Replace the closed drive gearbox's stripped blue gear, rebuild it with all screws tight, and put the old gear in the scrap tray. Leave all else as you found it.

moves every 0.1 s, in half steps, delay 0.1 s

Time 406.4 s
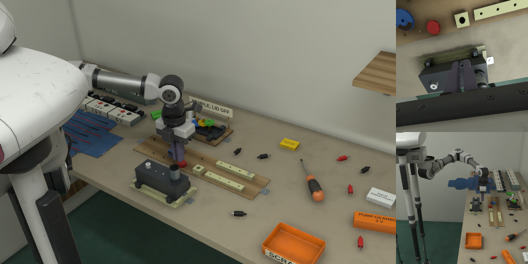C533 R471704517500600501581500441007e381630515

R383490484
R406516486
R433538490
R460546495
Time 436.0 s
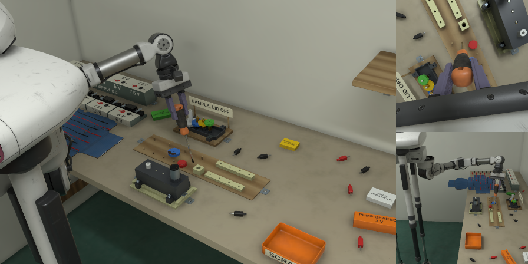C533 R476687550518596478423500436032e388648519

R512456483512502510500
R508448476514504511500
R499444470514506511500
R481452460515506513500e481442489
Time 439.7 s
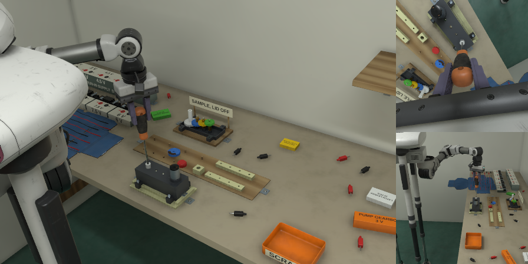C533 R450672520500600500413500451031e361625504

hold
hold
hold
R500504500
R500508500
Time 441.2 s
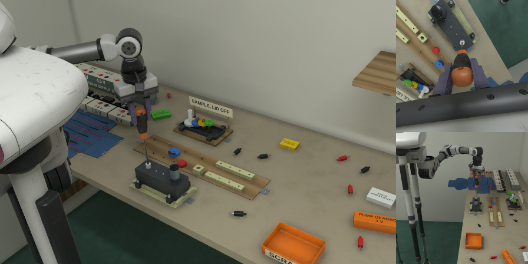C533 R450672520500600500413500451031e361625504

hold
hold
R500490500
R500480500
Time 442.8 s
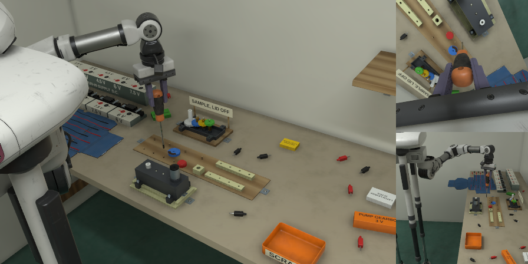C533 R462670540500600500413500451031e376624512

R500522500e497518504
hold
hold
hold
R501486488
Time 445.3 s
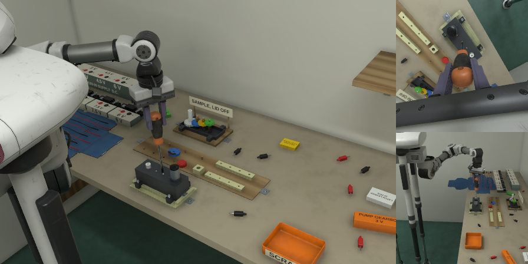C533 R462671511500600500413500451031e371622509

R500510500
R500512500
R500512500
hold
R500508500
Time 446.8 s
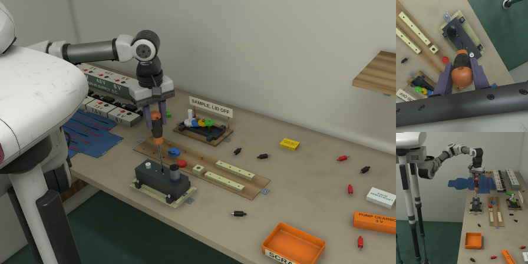C533 R462670511500600500413500450031e371622509

R510486544500472500500
R509498556500460500500
R504508558500454500500
R493514554501452502500
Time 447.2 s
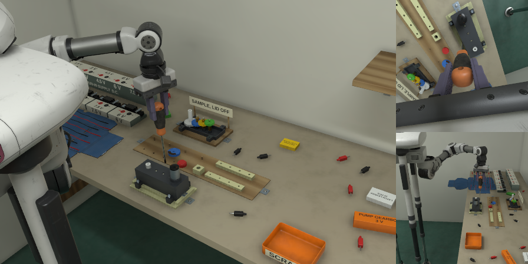C533 R464668521500600500427500432031e373619509

R474520542501450502500
R459526529500452500500e464508486
R460522517500456500500
R469514510500462500500
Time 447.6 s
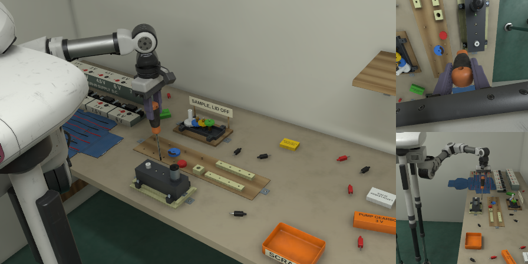C533 R458673529500600500455500411031e370619508

R482508504500474500500
R489504501500486500500
hold
R500500500500498500500
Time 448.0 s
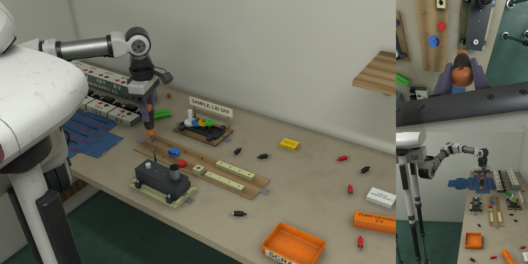C533 R454675530500600500470500404031e366619505

hold
R500500500
hold
R497508499500506500500
R496516500500510500500
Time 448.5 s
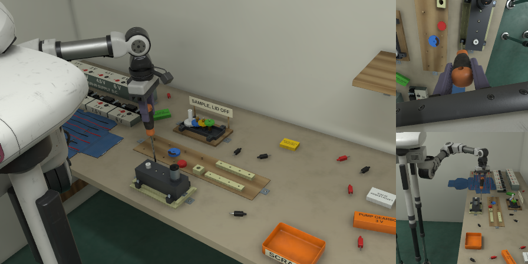C533 R454675530500600500471500404031e366619505

R496518502500510500500
R500516500500508500500
R502516499500506500500
R500514500500510500500
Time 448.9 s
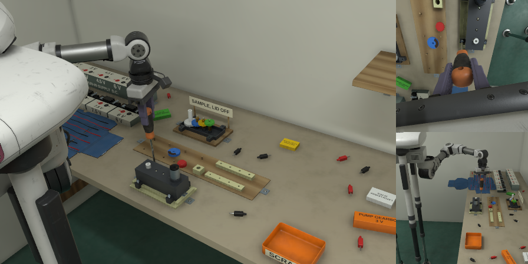C533 R453678530500600500465500406031e366621506

R501508502500542500500
R499508503500580500500
R501508502502606499500
R499508503502618499500e498540510
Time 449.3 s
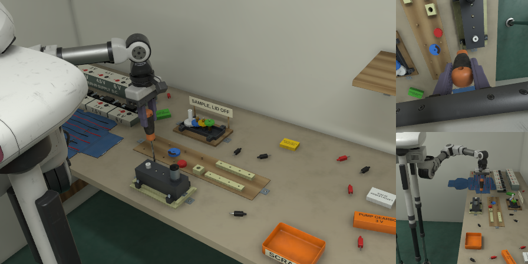C533 R454679530500600500431500428031e366625507

R501510502502622499500
R501510502502624499500
R501510502502624499500
R501510502502624499500
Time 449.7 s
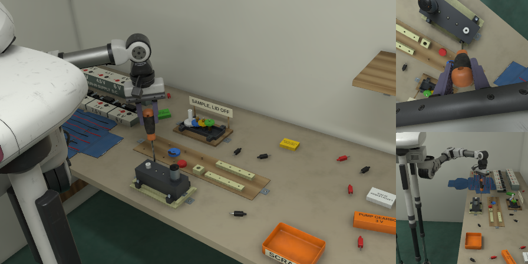C533 R454679530500600500400500496031e366631509

R499510503502624499500
R501510502502626499500
R501510502502624499500e498508501
R500510500502624499500e499494498
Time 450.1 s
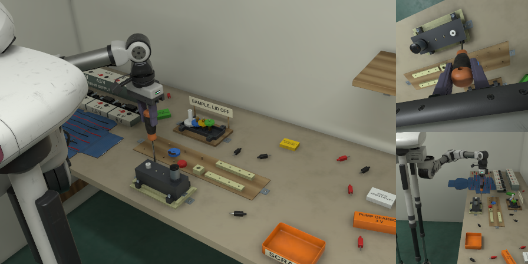C533 R454679530500600499435501576031e366636510

R498510501504624498500
R498510501504624498500
R499510503502624499500e500500500
R501510502502626499500e499490498
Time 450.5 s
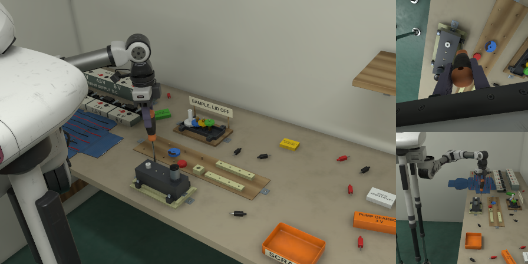C533 R454679529501600499518501598031e366636510

R500510500504624498500
R498510501504624498500
R499510503504624498500e495502498
R499510503502624499500e496492497
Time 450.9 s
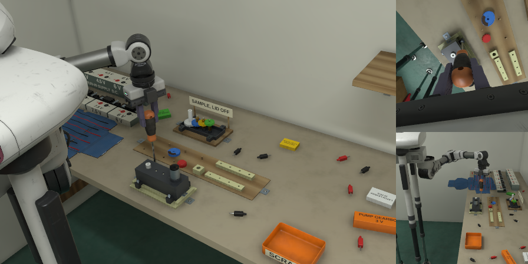C533 R454679529500600499593500537031e366636510

R499510503504624498500e495504498
R499508503504626498500
R499508503501626497500e496496497
R499508503501616497500e496488495
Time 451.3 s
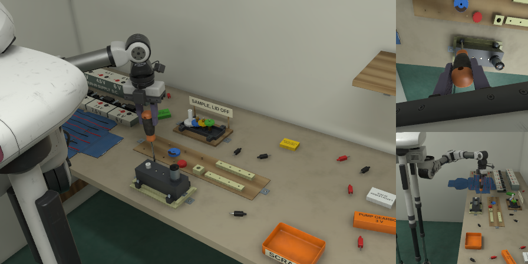C533 R454679529500600499587500450031e366636510

R499508503502574499500
R501508502502530499500
hold
hold
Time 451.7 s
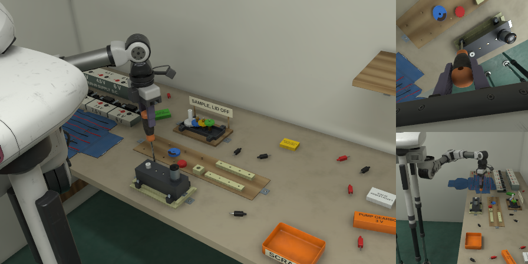C533 R453679530500600499557500418031e366635509

R500494500500450500500
R502482499501400502500
R502482499501378502500
R502494499500378500500
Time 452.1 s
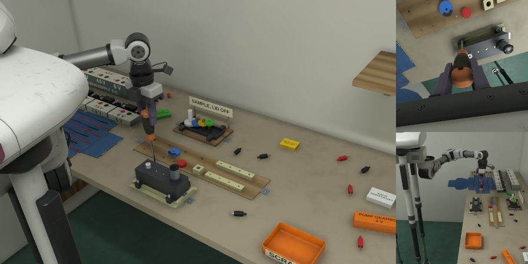C533 R454677530500600500587500451031e366630508

R501502502500378500500
R501502502498376501500
R502500499498376501500
R502498499498376501500
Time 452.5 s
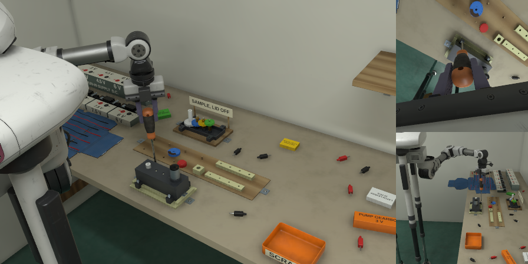C533 R454678530500600500596500527031e366625507

R500500500498378501500
R501500502501378502500
R501500502501376502500e503488496
R501498502500376500500
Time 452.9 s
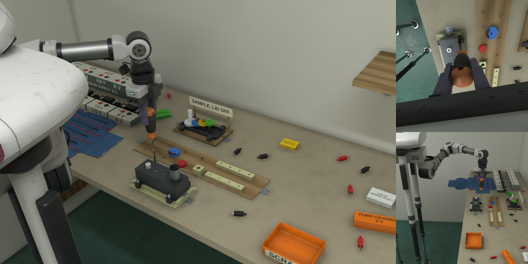C533 R454677530500600500529500596031e367617505

R499500503498376501500e499508503
R499498503498376501500e501500502
R500500500500378500500e499508503
R498500501501378502500e500500500
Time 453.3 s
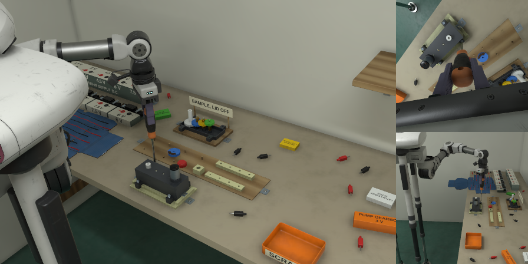C533 R454677530500600500452500588031e367617505

R498500501499376503500e500500500
R498500501498376501500e500500500
R500502500500376500500e498494496
R497502499501376502500e498504501
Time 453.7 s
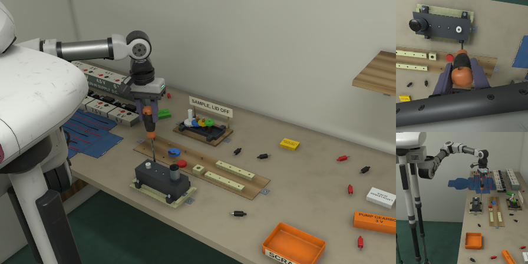C533 R454677530500600500402500518031e366618505

R497502499499378503500
R500504500498388501500e500512504
R500508500500436500500e499524507
R500510500500494500500e497528508
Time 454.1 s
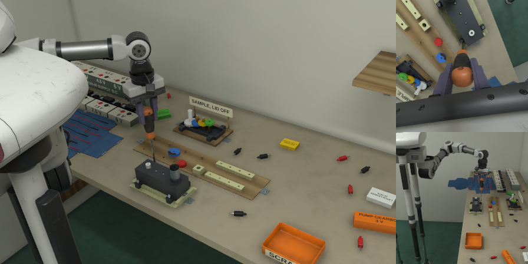C533 R453678530500600500423500436031e366618505

R500508500500548500500
R500508500500582500500
R501506502502606499500e501520506
R501506502502618499500
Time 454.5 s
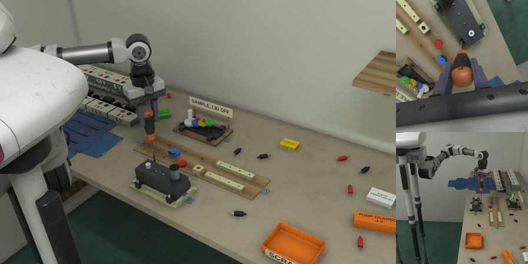C533 R454680530500600500410500456031e366623507

R501504502502622499500
R501504502502624499500
R501504502502624499500
R500504500502624499500
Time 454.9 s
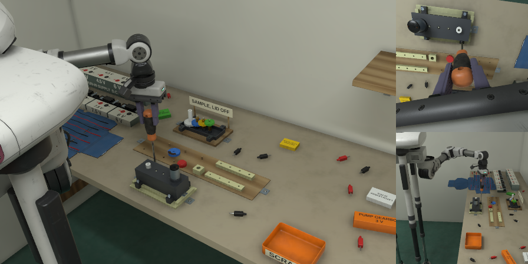C533 R454680530500600500408500540031e366629508

R500504500502624499500
R500504500502624499500
R498504501502624499500
R498504501502624499500
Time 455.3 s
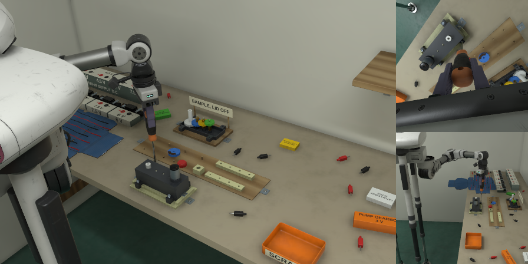C533 R454680530500600499474501597031e366634509

R498504501504624498500e499496498
R500504500504624498500e498484496
R498504501504622498500
R498504501504622498500
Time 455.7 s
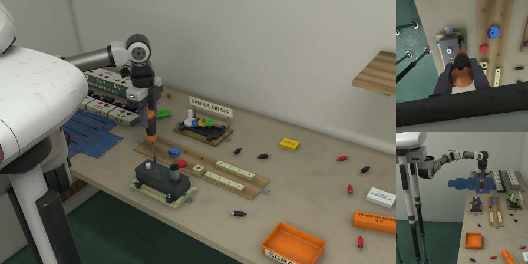C533 R454680529500600499568500573031e366635509

R499504503504624498500e499494498
R501504502504624498500
R499504503504624498500
R499504503504624498500e498512501
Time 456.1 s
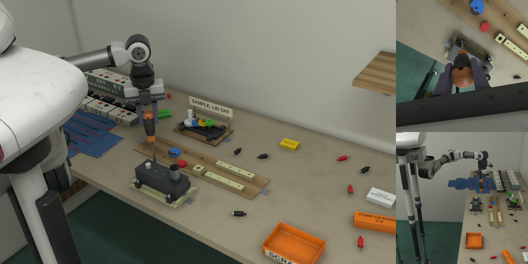C533 R454680529500600499600500504031e366636509

R499502503504624498500e496486495
R498502501504616498500e496486495
R500502500502574499500
R501502502502528499500
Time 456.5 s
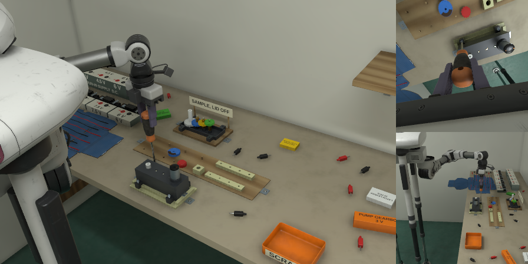C533 R453680529500600499567500425031e366635509

hold
hold
R501490502500450500500
R502482499501400502500
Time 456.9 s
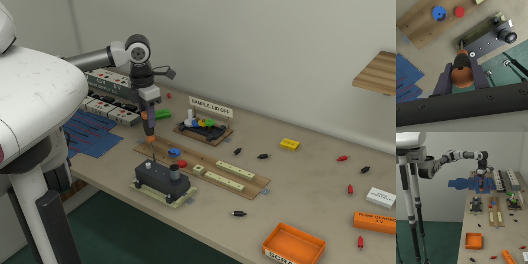C533 R453680530500600499559499419031e366635509

R502484499501378502500
R502496499500378500500
R503502501498376501500
R500502500498376501500
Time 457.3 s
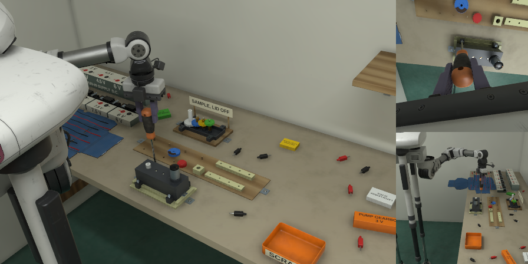C533 R454678530500600500598500482031e366629508

R500500500498376501500
R500498500500378500500
R501500502501378502500e505454487
R503500501499376503500
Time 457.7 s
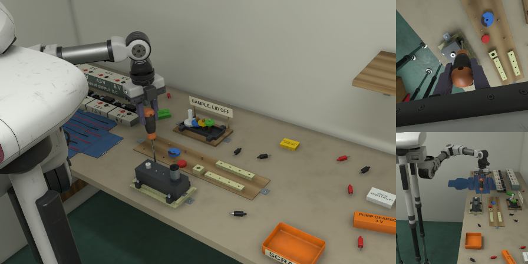C533 R454678530500600500575500566031e366622506

R501498502498376501500e503488496
R501498502500376500500e499496498
R499500503500376500500e499508503
R498500501501378502500e500500500
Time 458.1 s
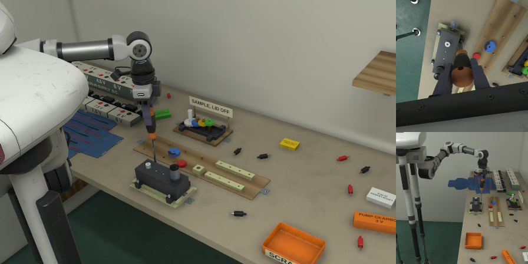C533 R454678530500600500495500600031e367617505

R498500501499378503500e500500500
R498500501498376501500e500502500
R500500500500376500500e499496498
R498500501501376502500e498504501
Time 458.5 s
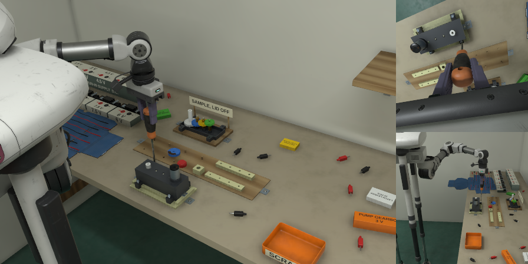C533 R454678530500600500419500559031e367618505

R498500501499376503500
R500502500498376501500e499508503
R499502498501378502500e498504501
R499506498501388502500
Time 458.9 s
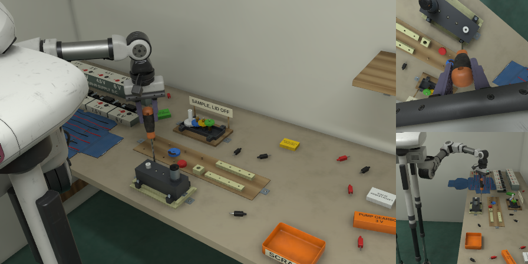C533 R454678530500600500404500473031e366617505

R500508500500436500500
R500510500500494500500
R500510500500548500500
R501508502500584500500
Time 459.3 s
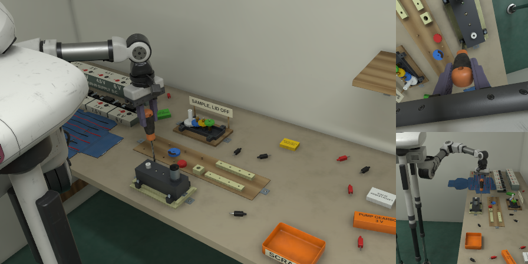C533 R454680530500600500426500432031e366617504

R501506502502606499500
R501506502502618499500
R499506503501624497500
R499506503501624497500e498524505
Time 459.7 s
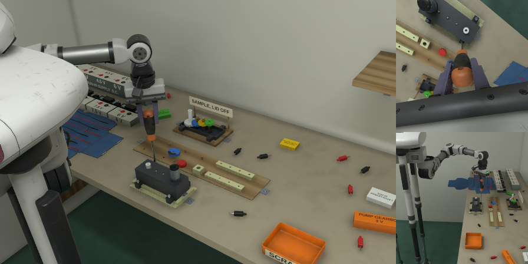C533 R454680530500600500400500496031e366622506

R500506500502624499500
R500506500502626499500
R500506500502626499500
R500506500502624499500
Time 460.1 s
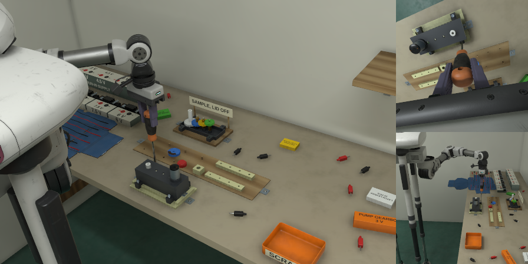C533 R454680530500600500444501583031e366629508

R500506500502624499500
R498506501502626499500
R498506501502626499500
R498506501504624498500
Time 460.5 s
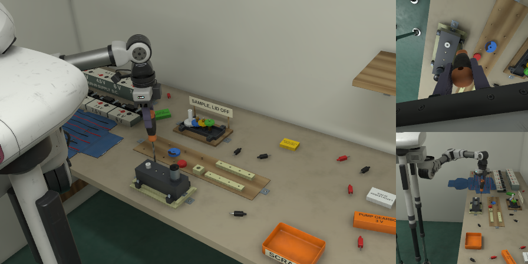C533 R454680530500600499518501598031e366634509

R498506501504624498500e501512502
R499506503502624499500e496490497
R499506503504626498500
R498506501504626498500
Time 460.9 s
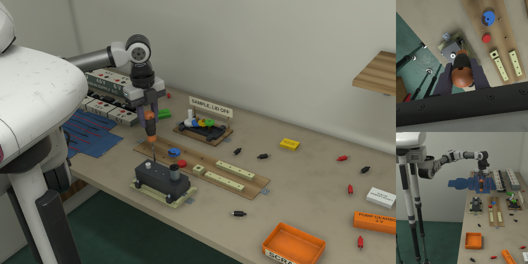C533 R454680529500600499588500547031e366635510

R498506501504624498500e497504499
R499506503504624498500e496486495
R499504503504626498500
R499504503502618499500
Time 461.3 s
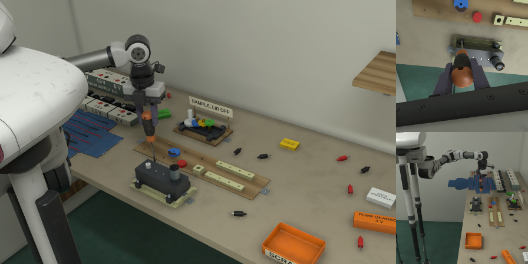C533 R454680529500600499592499461031e366635509

R501504502502576499500
hold
hold
hold
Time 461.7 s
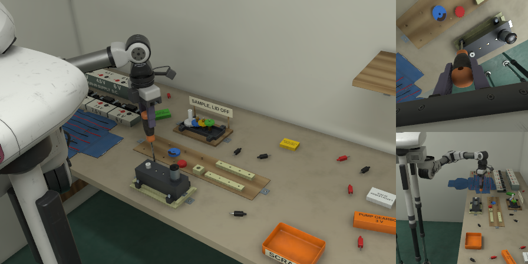C533 R454680530500600499557499418031e366637510

R500492500500452500500
R501482497501402502500
R503484496501378502500
R504496498500378500500
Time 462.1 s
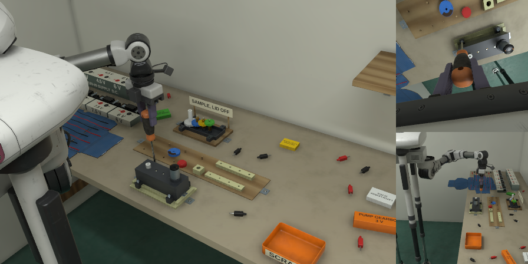C533 R454678529500600500587500451031e366632509

R503502501500378500500
R501502502498376501500
R500498500498376501500
R501500502498376501500
